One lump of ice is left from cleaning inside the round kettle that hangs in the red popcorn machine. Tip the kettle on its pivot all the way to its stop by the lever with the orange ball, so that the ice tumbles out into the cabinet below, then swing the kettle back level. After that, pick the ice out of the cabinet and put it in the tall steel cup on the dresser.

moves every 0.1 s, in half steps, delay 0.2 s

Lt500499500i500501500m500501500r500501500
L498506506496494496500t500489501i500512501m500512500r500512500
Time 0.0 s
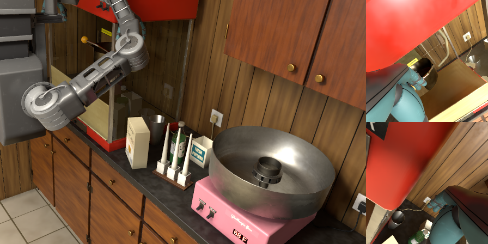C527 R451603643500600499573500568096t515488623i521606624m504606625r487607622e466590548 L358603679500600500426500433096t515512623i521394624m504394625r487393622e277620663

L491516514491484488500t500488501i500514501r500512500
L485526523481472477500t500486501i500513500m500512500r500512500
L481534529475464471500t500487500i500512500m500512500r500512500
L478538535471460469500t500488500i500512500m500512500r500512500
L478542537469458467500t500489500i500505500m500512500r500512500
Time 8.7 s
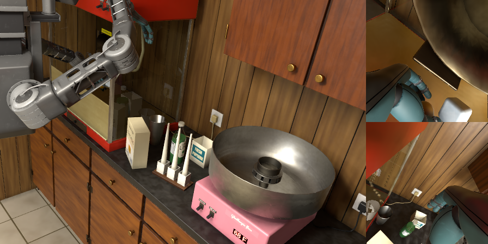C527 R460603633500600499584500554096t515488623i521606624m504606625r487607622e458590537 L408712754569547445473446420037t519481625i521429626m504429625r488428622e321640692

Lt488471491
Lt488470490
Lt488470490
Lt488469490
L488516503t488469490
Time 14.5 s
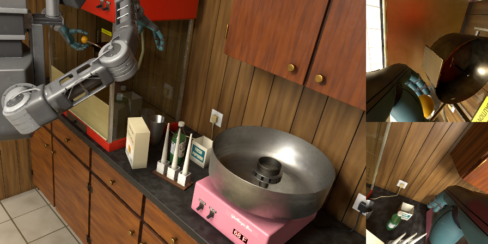C527 R473603613500600500591500542096t515488623i521606624m504606625r487607622e458590519 L384638733600499493498401489052t515486624i521420625m504420626r488419622e281637665

L427500513500490500500 B502494476
L429500513500492500500 B502494476
L435498515500492500500 B503495478
L439500513500492500500 B502495479
L443500514500492500500e485512479 B502495481
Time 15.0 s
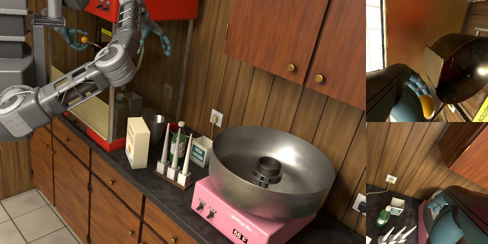C527 R481603601500600500594500534096t515488623i521606624m504606625r487607622e458590508 L384638733600499493498401489052t515486624i521420625m504420626r488419622e286639661

L448502508500494500500 B502495483
L458500508500494500500 B502496485
L464498508500496500500 B501497487
L470500507500496500500 B501498490
L480500505 B501499493
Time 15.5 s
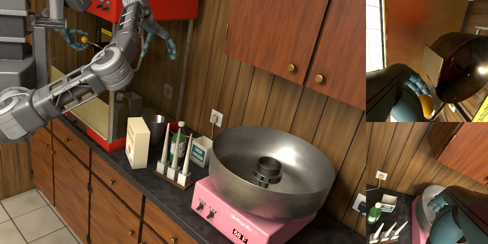C527 R486603591500600500596500528096t515488623i521606624m504606625r487607622e457590499 L385638733600499493498401489052t515486624i521420625m504420626r488419622e291641658

L488500501500498500500 B501499496
hold
hold
hold
L478502499504500502500t500507500i500493500m500493500r500493500
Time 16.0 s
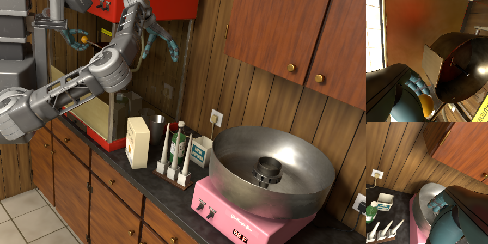C527 R487603587500600500597500526096t515488623i521606624m504606625r487607622e456590497 L385638733600499493498401489052t515486624i521420625m504420626r488419622e293641658

L460504496508500504500t500512500i500488500m500488500r500488500
L458508488512502507500
L479512481518504511500
L499520474525504517500
L515528469531504521500
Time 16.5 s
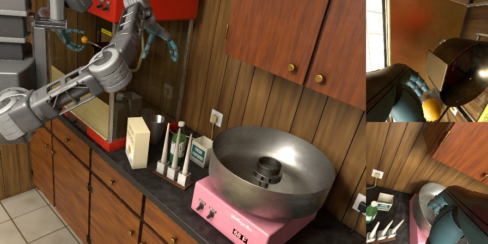C527 R487603588500600500597501526096t515488623i521606624m504606625r487607622e456590497 L379639732600502493500401484072t515496625i521409625m504409626r488409622e291641654

L534540461535506526500
L548550460539508530500
L556560462539508532500e494486492
L559568469539508532500e498478500
Re500500502 L557578476537506530500e504474508
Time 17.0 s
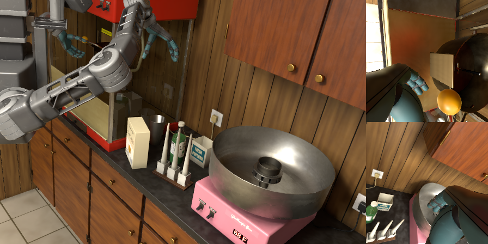C527 R487603587500600500597501526096t515488623i521606624m504606625r487607622e456590497 L384648724597523491517411458075t515499624i521408625m504408626r488407622e286639648

L553588486535504528500e509468518
L546594496533502525500e517474529
L544596506533500525500e526482541
L541596516531498525500
L541598526531498525500
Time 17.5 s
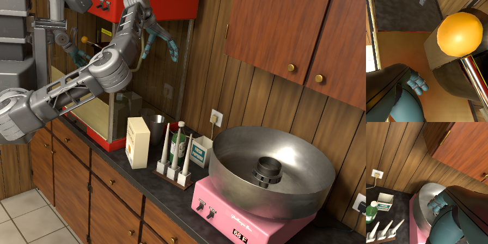C527 R487603587500600499597501526096t515488623i521606624m504606625r487607622e456590497 L397670719588548498534435432075t515499624i521408625m504408626r488407622e288633651

L538596536531496525500
L540592542531498527500
L544588548529498527500
L546584556527498527500
L547578564527500527500
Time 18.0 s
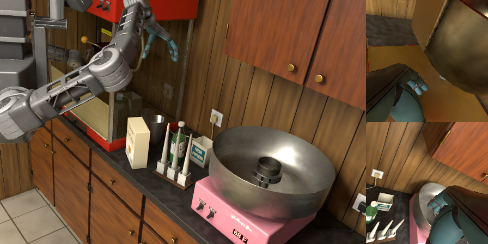C527 R487603587500600499597500526096t515488623i521606624m504606625r487607622e456589497 L407695726575565514546464419075t515499624i521408625m504408626r488407622e301632667

L549572570525502529500
L547566578525502529500
L544562584523504529500
L534558590521506527500
L524554595521508525500
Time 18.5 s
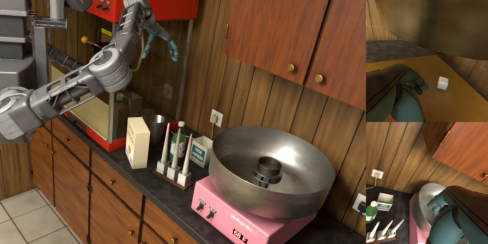C527 R487603587500600499597500526096t515488623i521606624m504606625r487607622e456589497 L419715743559576529549495413075t515499624i521408625m504408626r488407622e327635683

L508550600519510523500
L494544602517512519500
L478536595513512515500
L468528583512512511500e532534497
L465520565508508506500
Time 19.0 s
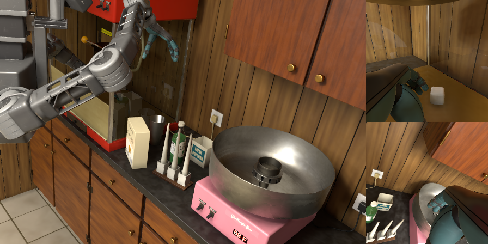C527 R487603587500600500597500526096t515488623i521606624m504606625r487607622e456589497 L424729767546580538540520411075t515499624i521408625m504408626r488407622e352640688

L468516547506506504500
L481504527
hold
L498500502
hold
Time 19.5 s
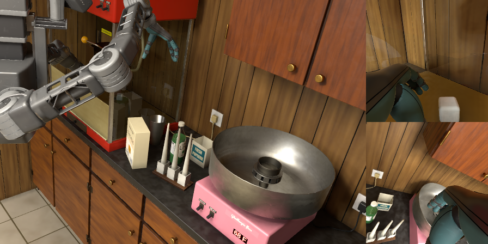C527 R487603587500600500597500526096t515488623i521606624m504606625r487607622e456590497 L417735781544580540532528409075t515499624i521408625m504408626r488407622e357646687

hold
L514508507500504500500t500495500i500506500m500505500r500505500
L527516513500508500500e524530493
L539522518500508500500t500495500i500506500m500505500r500505500e540546490
L537524520500506500500t500495500i500506500m500505500r500505500e547550484
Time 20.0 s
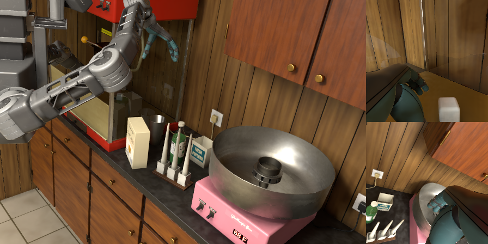C527 R487603588500600500597501526096t515488623i521606624m504606625r487607622e456590497 L418736782545580539531528409070t515496624i521411625m504410626r488410622e359647687

L535518518i500506500m500505500r500505500e549544484
L525514513t500496500i500505500m500505500r500505500e539536484
L512506507t500496500i500505500m500505500r500505500
L504502502t500496500i500505500m500505500r500505500
Lt500496500i500505500m500505500r500505500
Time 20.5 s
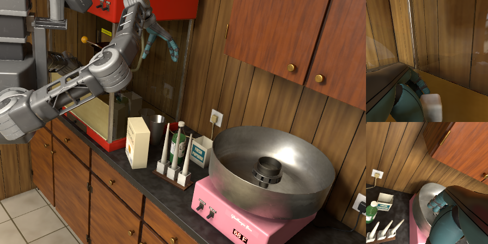C527 R487603587500600500597500526096t515488623i521606624m504606625r487607622e456590497 L427740786546580537527527408055t515490624i521420625m504418626r488418622e369658684

Lt500496500i500505500m500506500r500505500
Lt500496500i500505500m500506500r500505500
Lt500496500i500504500m500506500r500505500
Lt500496500i500504500m500506500r500505500
Lt500501500i500505500m500506500r500505500
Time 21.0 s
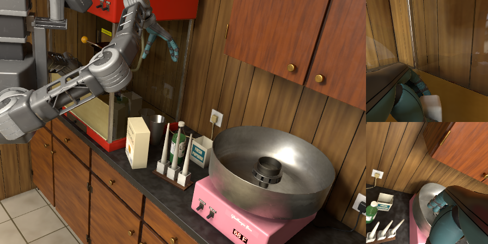C527 R487603587500600500597500526096t515488623i521606624m504606625r487607622e456590497 L427740786546580538527527408041t515484624i521428625m504427626r488426622e370659683

Lt500501500i500499500m500503500r500505500
Lt500490499i500503499m500502499r500505500
Lt501479496i500508498m500503498r500504500
Lt502474494i500512497m500505498
Lt501478495i500513497m500506498r500504499
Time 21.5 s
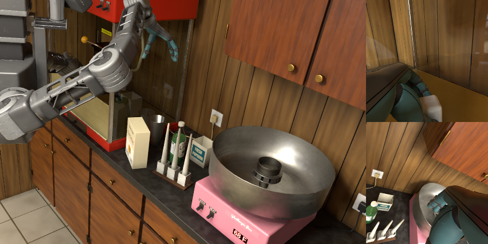C527 R487603587500600500597500526096t515488623i521606624m504606625r487607622e456590497 L427740786546580538527527408036t515482624i521430625m504431626r488433622e370659683

Lt501477495i499515497m500508498r500505498
hold
L498492492
L495478478500498500500i500514496r501502500
L490464458498496500500
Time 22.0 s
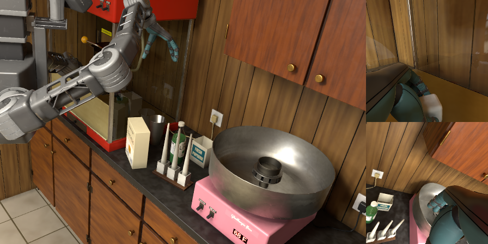C527 R487603587500600500597500526096t515488623i521606624m504606625r487607622e456590497 L427740786546580538527527408033t516480624i520431626m503432626r487436621e370659683

L493458436496492500500
L498456414494490502500
L502456398492490502500
L501454392492490502500
L499456390492492502500
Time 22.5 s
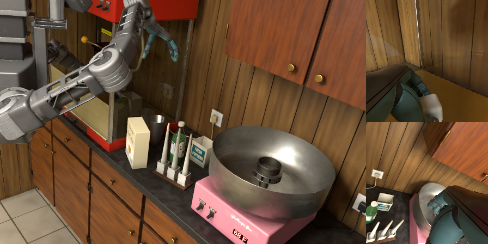C527 R487603587500600500597501526096t515488623i521606624m504606625r487607622e456590497 L425731771543582538533525409033t516480625i521431625m503432626r488437621e355646687

L497456392490494504500
L493454394490496504500t500477494m501508497
L484448397490500504500
L474444401488506505500
L464438410488512507500e421468477
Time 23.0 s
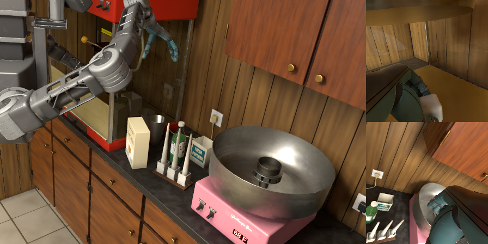C527 R487603587500600500597501526096t515488623i521606624m504606625r487607622e456590497 L424719744539585535537520409033t515480624i521431625m504432626r488436621e341636687

L455434422488516507500e413464466
L447430432488520507500e406458456
L441426439488524509500e400454444
L440422447488528509500e403452434
L440418451488528509500e405452424
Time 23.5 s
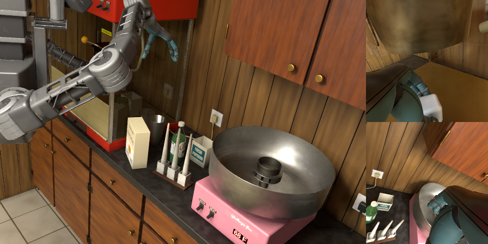C527 R487603587500600500597500526096t515488623i521606624m504606625r487607622e456590497 L413703723537590522525513404033t515480624i521432625m504432626r488436621e321627680

L446418458490526510500
L454426462492524508500
L465438468494518508500
L475452475496514506500
L487468483
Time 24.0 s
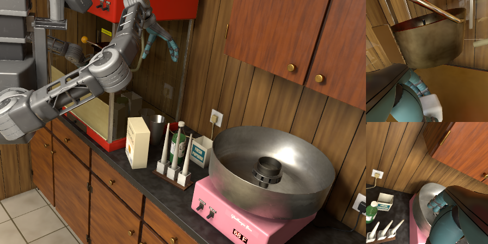C527 R487603587500600500597501526096t515488623i521606624m504606625r487607622e456590497 L399684711533594506502506400033t515480624i521432625m504432626r488436621e299616662

L492484494
L498496498498500500500
hold
hold
hold
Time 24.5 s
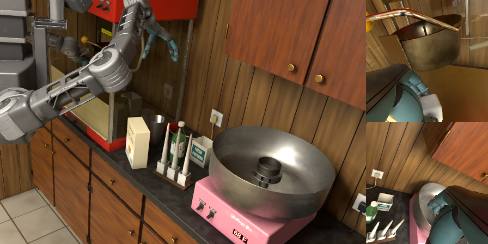C527 R487603587500600500597500526096t515488623i521606624m504606625r487607622e456590497 L396678708531595503498504400033t515480624i521432625m504432626r488436621e295612656

B502496501
B506489504
B510481508
B514473512
B518465515
B522457518
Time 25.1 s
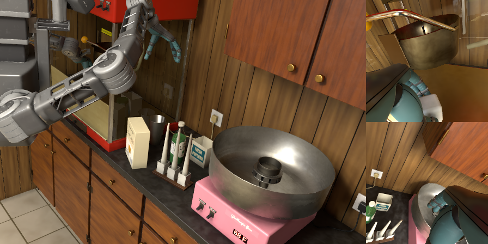C527 R490603585500600500596500527096t515488623i521606624m504606625r487607622e459590495 L398678704531595503499504400033t515480624i521432625m504432626r488436621e297612652

B525451520
B526445523
B527440525
B528436526
B529433527
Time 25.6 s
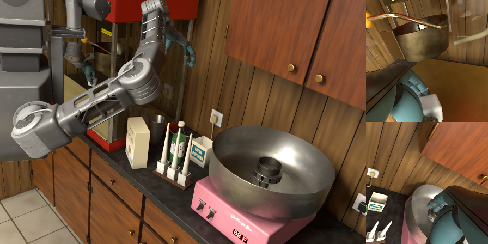C527 R505603574500600500594500534096t515488623i521606624m504606625r487607622e479590483 L404678686531595506506504400033t515480624i521432625m504432626r488436621e306612629

B528431528
B527429529
B525429528
B523431527
B520434526
